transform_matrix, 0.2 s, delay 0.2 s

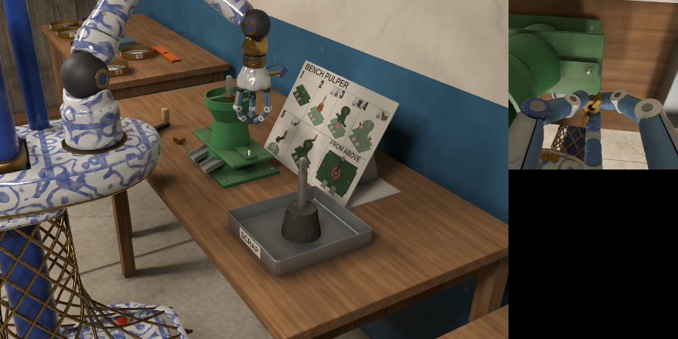R 466 -49 973, -2 7 -100, -36 -93 -5, 12, tips 0 -14 147, 11 7 145, -13 8 146. Base. Camera -77 -1374 1564, 34 82 -46, 92 -39 -1
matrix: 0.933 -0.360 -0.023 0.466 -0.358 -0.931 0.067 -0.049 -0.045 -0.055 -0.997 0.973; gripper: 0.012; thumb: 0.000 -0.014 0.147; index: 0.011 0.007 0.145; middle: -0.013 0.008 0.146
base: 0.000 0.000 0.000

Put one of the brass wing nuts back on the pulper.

matrix: 0.926 -0.377 -0.013 0.466 -0.376 -0.924 0.066 -0.048 -0.037 -0.057 -0.998 0.916; gripper: 0.000; thumb: -0.001 -0.002 0.141; index: 0.006 0.002 0.142; middle: -0.002 -0.003 0.139
